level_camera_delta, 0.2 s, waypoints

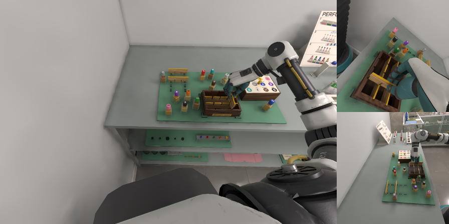R 298 486 436, 0 100 -2, -100 0 7, 0, tips 15 40 125, 24 54 126, 7 55 125, -10 42 58, -22 42 52. Base. Camera 579, 1 82 57, 100 -1 0

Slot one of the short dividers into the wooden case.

R500502499500500500501t501508497i499496499m500496498r500500500l500500500 B500500500
